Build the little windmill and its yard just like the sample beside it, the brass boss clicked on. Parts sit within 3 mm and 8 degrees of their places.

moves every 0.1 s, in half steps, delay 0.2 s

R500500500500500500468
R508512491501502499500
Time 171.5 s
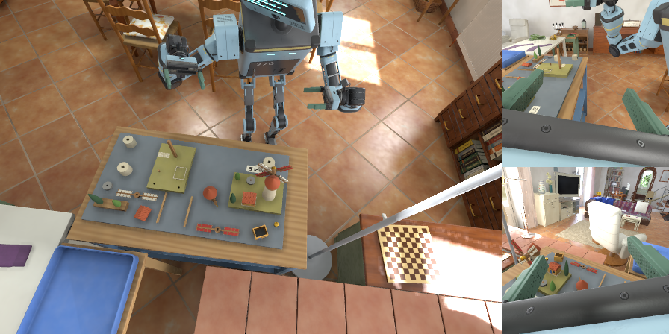C563 R447667413527506404409469472110e405731491 L566700434400507502503524597110e628755483

R525528477504506499500
R533540457506508497500
R533546437508512494500
R539548432510514493500
R550552440510514493500e519494449
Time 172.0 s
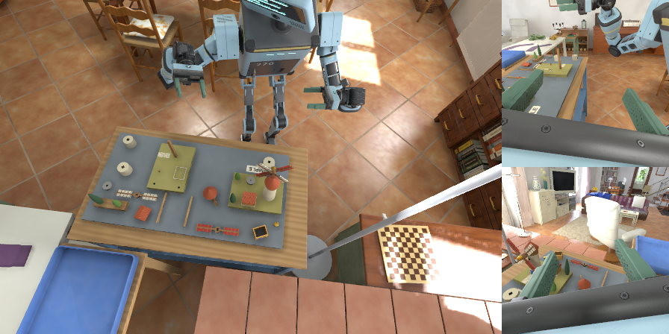C563 R453675404521510403407472477078e405729490 L566700434400507502503524597110e629755483

R563556450511516494500e540516427
R574558458511516494500e561524417
R582558471513518493500e571530418
R585560482513518493500
R576550493511516494500e551502441
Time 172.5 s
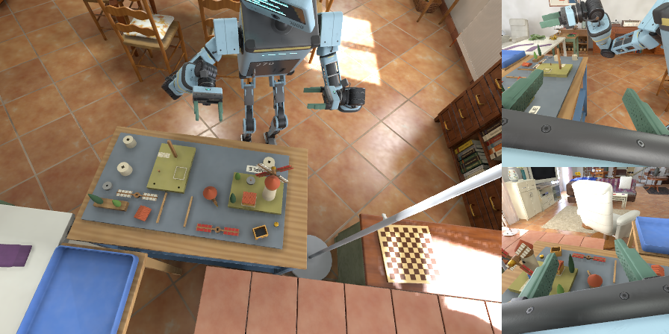C563 R471690390507520402402481489078e417732471 L566700434400507502503524597110e628755483

R558540503508512494500e498444462
R538532509507510496500e470412476
R531534508510510496500e480414475
R535538509510510496500e500426469
R546550519513514493500e525442457
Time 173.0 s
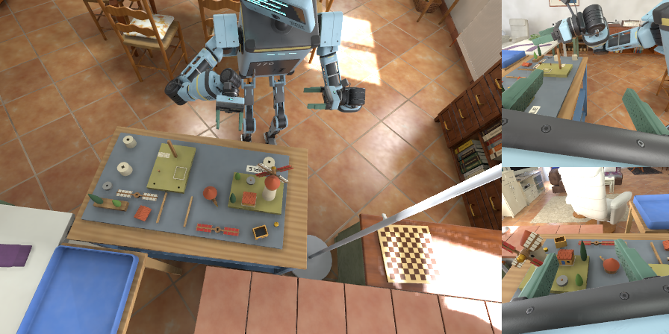C563 R486700391497527404401487500078e420719459 L566700435400507502503524597110e628755483

R553556529514518491500e549462447
R558564535517520491500e571488444
R563574536518524490500e587498442
R567576523518524490500e590480445
R567570503518522490500e587452451
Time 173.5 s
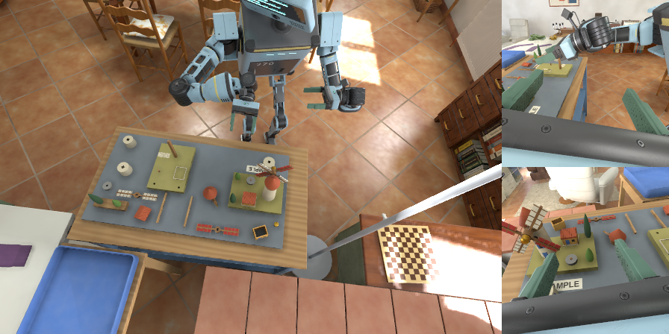C563 R501717398483540410402494516078e435711445 L566700434400507502503524597110e628755483

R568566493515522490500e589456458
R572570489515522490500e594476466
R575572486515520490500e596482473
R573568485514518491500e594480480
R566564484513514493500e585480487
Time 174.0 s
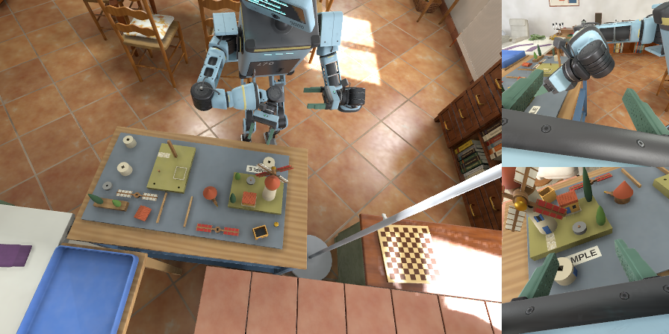C563 R521736396469555422407499536078e461702434 L566700434400507502503524597110e628755483

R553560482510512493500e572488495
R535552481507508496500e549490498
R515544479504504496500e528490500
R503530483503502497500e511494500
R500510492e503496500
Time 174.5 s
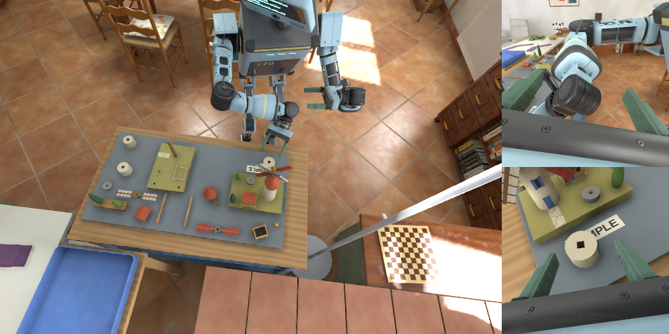C563 R533752391464562430411500546078e478698432 L566700434400507502503524597110e628755483

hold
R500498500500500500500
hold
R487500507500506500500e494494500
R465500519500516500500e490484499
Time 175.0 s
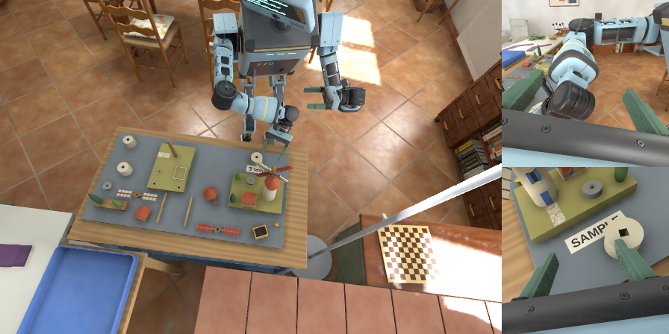C563 R533753390464563431411500546078e478698432 L566700434400507502503524597110e628755483

R452500526500522500500e487474499
R452500526500522500500e486472500
R466498517500514500500e490480502
R485500507500506500500e494492500
hold
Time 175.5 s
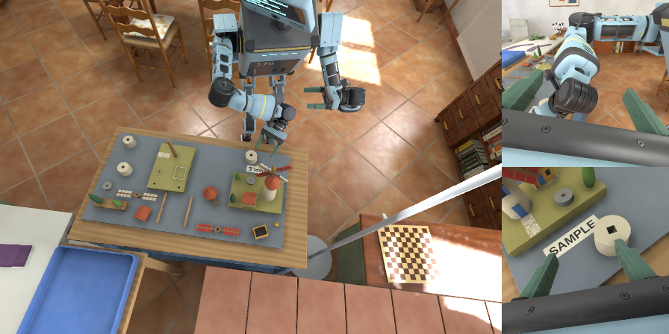C563 R523753396454563437419500559078e475692432 L566700434400507502503524597110e628755483

hold
hold
hold
R486500506500488500500
R472500512500474500500
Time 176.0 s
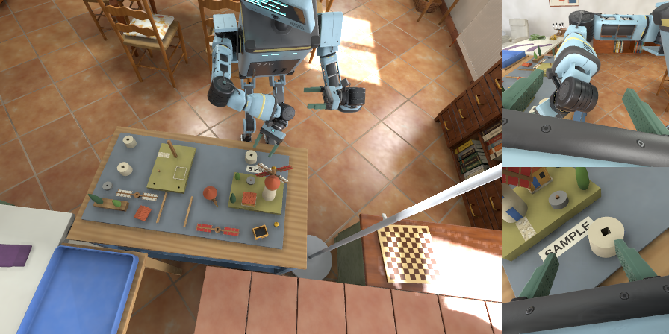C563 R522753396454563437419500559078e475692432 L566700434400507502503524597110e628755482

R468500513500470500500
R470502513500468500500
R472502515500470500500
R473500513501474499500
R483500509501484499500
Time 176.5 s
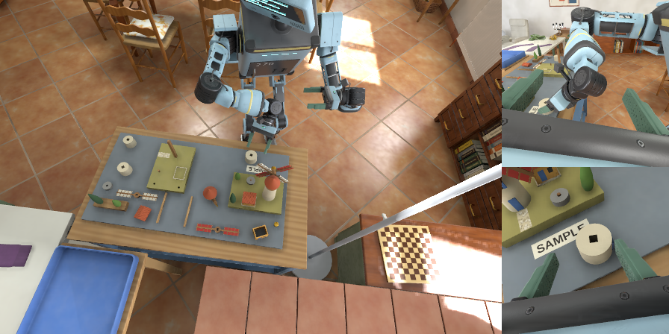C563 R515753399472562427407501536078e459688434 L566700434400507502503524597110e629756482

R494500503500494500500
hold
hold
R494518483e503500500
R490534468e500514500
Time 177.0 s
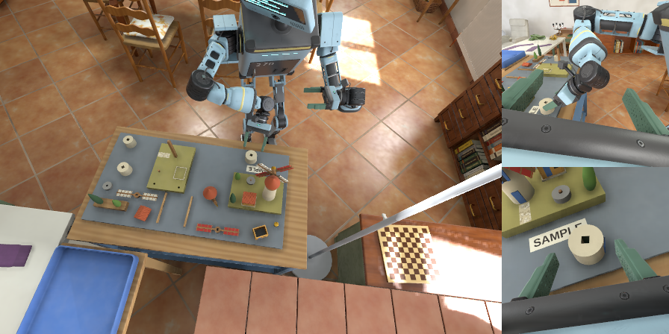C563 R513753400478563425404501529078e454688436 L566700434400507502503524597110e629756482

R488542463e501522499
R487542465
R491530469
R494522477
R496514490
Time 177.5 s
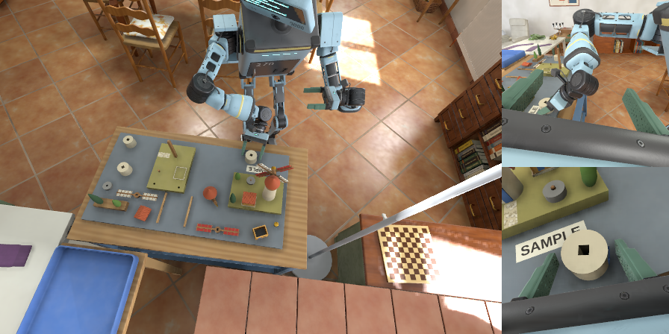C563 R509764391478563425404501529078e454692435 L566700434400507502503524597110e628755482

hold
R500500500499502501500
hold
R500500500500500500500
hold
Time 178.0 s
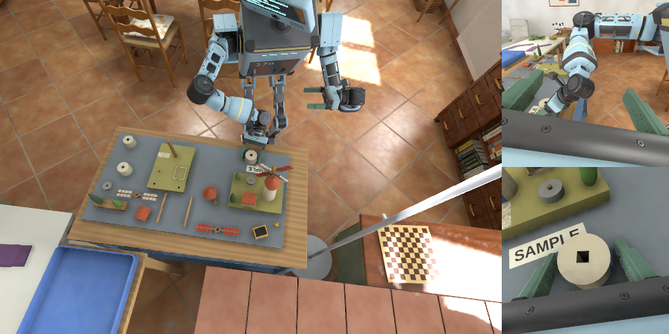C563 R509765390477562425405500530078e454693435 L566700434400507502503524597110e629755482

R500498500500500500460
R500500500500500500460
R500500500500500500460
R500500500500500500460
R500496500500500500490
